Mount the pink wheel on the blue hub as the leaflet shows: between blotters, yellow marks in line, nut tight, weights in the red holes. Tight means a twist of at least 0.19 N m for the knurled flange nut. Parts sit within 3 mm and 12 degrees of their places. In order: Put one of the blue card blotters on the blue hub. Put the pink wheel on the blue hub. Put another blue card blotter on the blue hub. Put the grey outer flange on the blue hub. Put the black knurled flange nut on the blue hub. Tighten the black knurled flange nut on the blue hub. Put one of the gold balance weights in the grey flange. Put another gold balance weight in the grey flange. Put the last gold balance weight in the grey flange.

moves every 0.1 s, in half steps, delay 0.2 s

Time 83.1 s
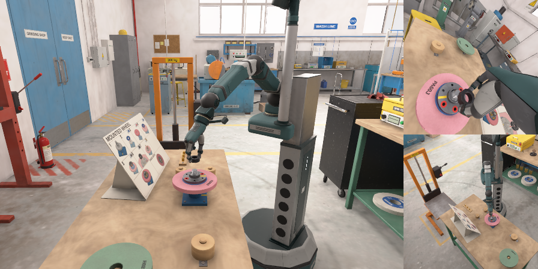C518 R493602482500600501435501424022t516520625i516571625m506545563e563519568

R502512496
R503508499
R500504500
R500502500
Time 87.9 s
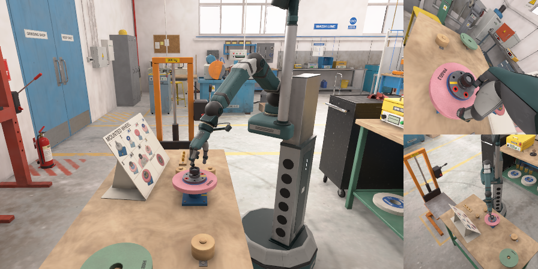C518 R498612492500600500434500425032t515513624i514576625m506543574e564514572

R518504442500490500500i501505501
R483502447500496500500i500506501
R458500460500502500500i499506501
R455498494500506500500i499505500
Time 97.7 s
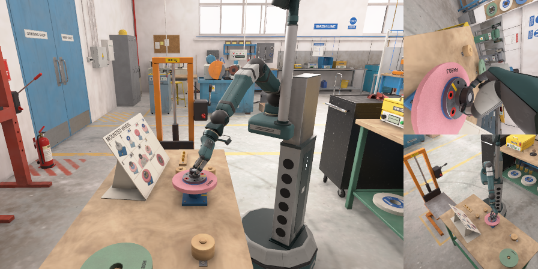C518 R493613479451587504491499400020t514523624i520572625m507544568e565520566

R490498502484562452500
R491498505478564456500t508532489m500500497
R493498506474566459500
R493500506468566463500t510532489i499469489m500501498
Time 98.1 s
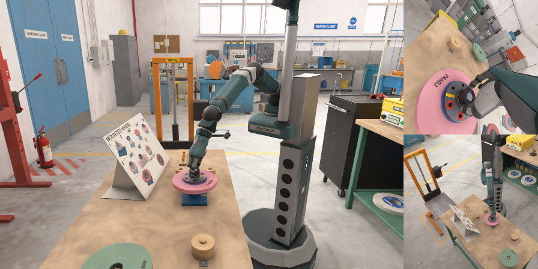C518 R492613479487599506451499413020t512523624i521572625m507544565e562525565

R494500508464566467500
R498500510460562472500t511532489
R498500510456560475500
R501500509452554480500
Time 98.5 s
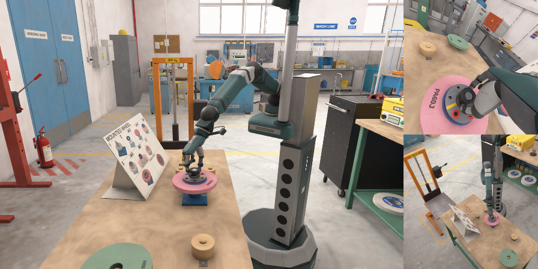C518 R492614480511598483417500445021t514523624i518573625m507545563e561524567

R503502508452546484500
R501500507461534490500
R502498505472520495500
R501498503486510498500
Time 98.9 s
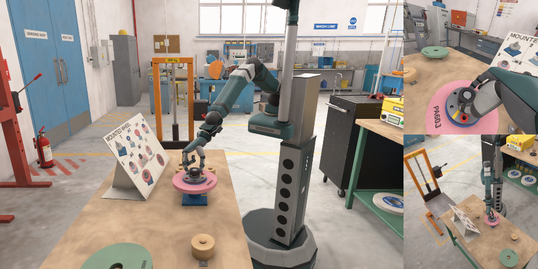C518 R492614480512585448402500478021t517523624i517573625m507545563e562519570

hold
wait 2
Rt506531490i502470490
Rt503515497i500486497
Rt500499500i501500500
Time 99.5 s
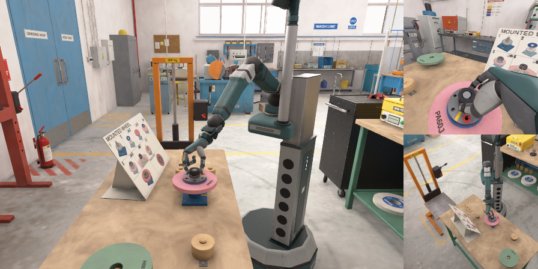C518 R492614481509580440401500484021t517522624i517572625m507545563e562519570

Rt500498500i501502500
Rt500496499i501504500
Rt500492499i500507500m500499503
Rt499493500i499507500m500499507
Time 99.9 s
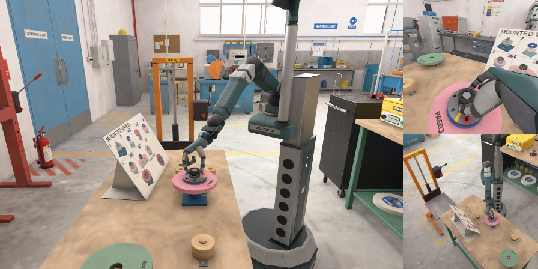C518 R492614480509580440401500484025t517520625i517574625m507545563e562519570

Rt499497500i498502500m500499509
hold
R500500500503498499500t499502500m500500505
R501498498506496501500
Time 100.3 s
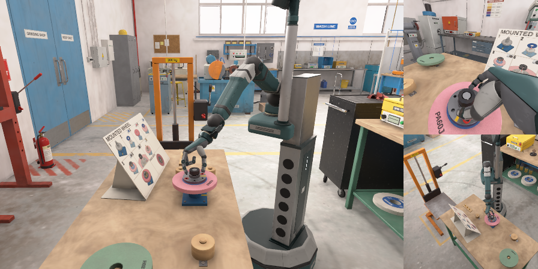C518 R492613481509579440401500484034t516513624i516581625m507543569e562518570

R501498498516488504500
R500498496527478507500
R499496493540464513500
R500496489550448519500
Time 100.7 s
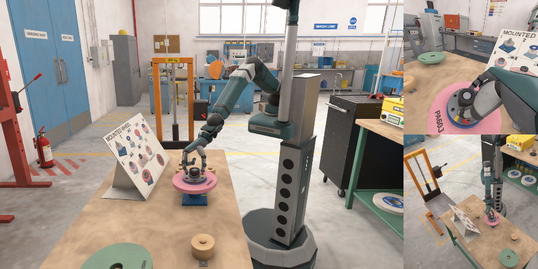C518 R492613480511583445402500481032t515515624i515579625m507543574e562519570

R502496490554434527500
R504498491551426533500m500500501
R506498492546420539500
R508500492541418546500
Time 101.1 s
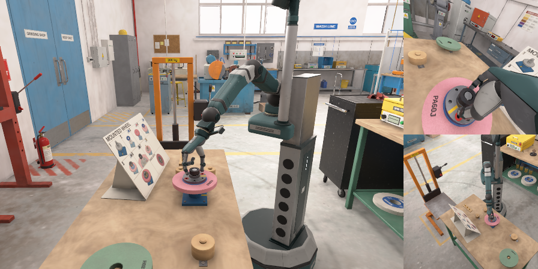C518 R492614480510598485418499442031t515515624i515579625m507543574e561524567

R510500496532420553500
R512502497525422558500
R513502501519432558500
R510504502512448553500
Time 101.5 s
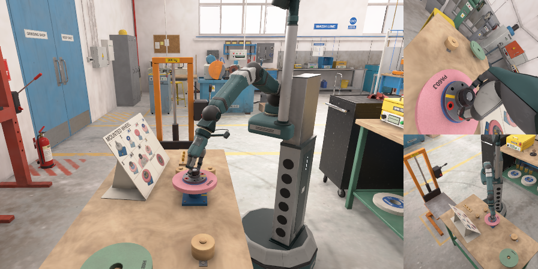C518 R493614480476597508464499407031t515515624i515579625m507543575e563523565

R507504503506464542500
R506504502503476529500
R504502502501488518500
R502500501
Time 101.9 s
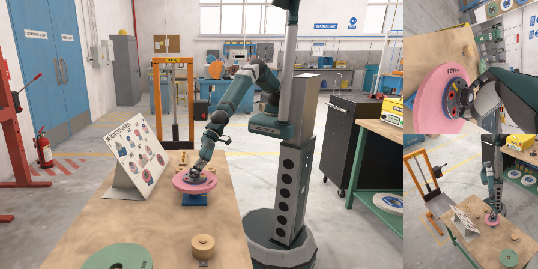C518 R493614480445584502497500400031t515515624i515579625m507543575e565520566

hold
hold
R500500500500500500500t500501500i500499500
Rt500505500i500495500
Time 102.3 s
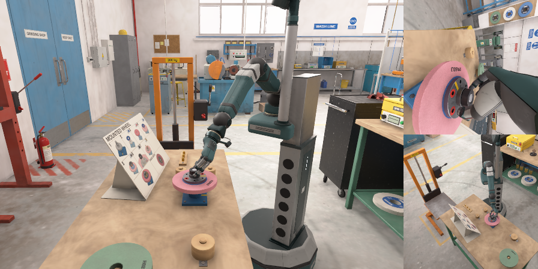C518 R493614480439579499502500400031t515515624i515579625m507543575e566519566

hold
Ri500495500
Rt500504500i500495500
Ri500501500
R501500503t500499500i500499500
Rt501511498i501487497m500500498
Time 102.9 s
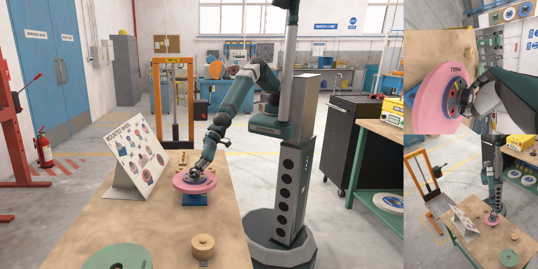C518 R493614479439579499503500400024t515520624i515574626m507543575e566519566

Rt502523494i503474493m500500497
Rt502531490i504467489m500500497
Rm500500497
R500498500499506491500t503530490i505468489m500500497
R498496499499516478500m500500497
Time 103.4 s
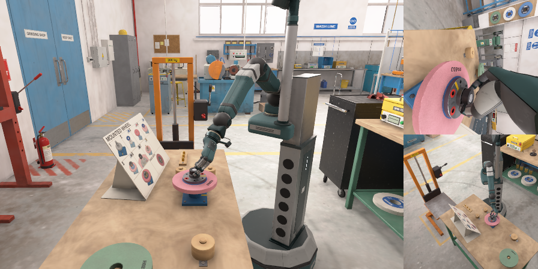C518 R493614479439579499503500400021t515522624i515573625m507543572e566519566

R494494498496532464500m500500497
R492494499492544451500m500500497
R492494499490554448500
R491496501484560450500t504531490m500500497
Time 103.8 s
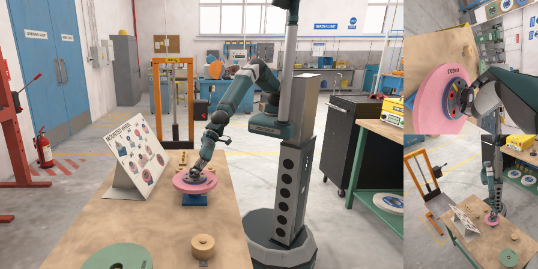C518 R493614479455589505487499401021t514522624i517572625m507543568e564522565

R490496502478564454500
R491496505474564459500
R492498508471564462500t507531490m500501498
R494498508467564466500
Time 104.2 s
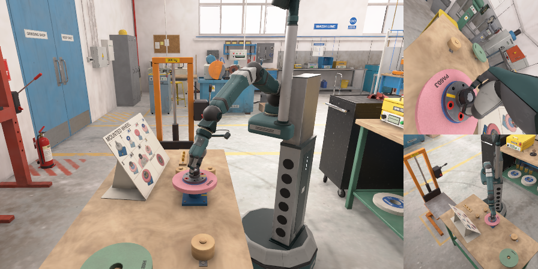C518 R493614479488599506451500413020t513522624i517572625m507543565e562525565

R496498509461564468500
R498500510457562473500
R500500511453558478500
R502500510450552481500
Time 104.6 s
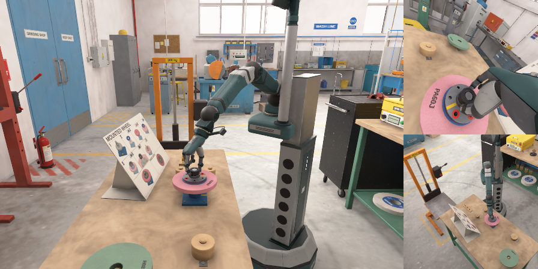C518 R492614480511598483417500444021t514522624i517572625m507544563e561523567

R503500508456540486500
R503500508468526493500
R502498505482514497500
R501498503492506499500
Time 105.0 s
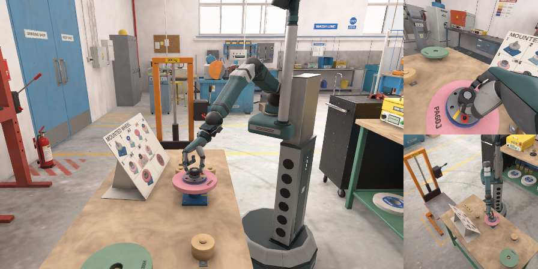C518 R492614480511583445402500480021t514523624i517572625m507544563e562519570

hold
Rt507531490m500501500
Rt506529491i502469490
Rt503515497i500485497
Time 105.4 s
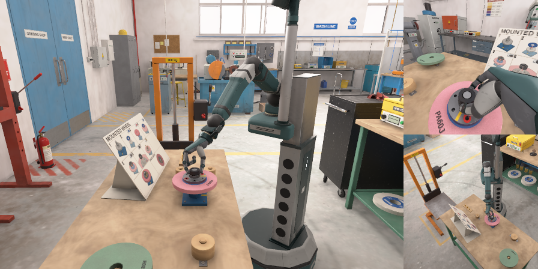C518 R492614480510580440401500484021t515522624i517572625m507544563e562519570

Rt499500500i501500500m500499500
Rt499498500i502503500m500499500
Rt499497499i501504500
Rt500493499i501507500m500499503
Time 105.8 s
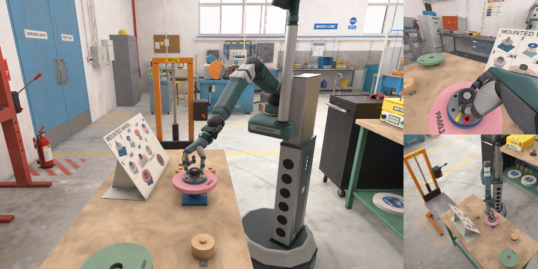C518 R492614480509580440401500484023t515521625i515573625m507545563e562519570

Ri500506500m500500506
Rt500496500i499502500m500500507
Rt500499501i499499500m500500506
R500498500502498501500t500501501m500500505
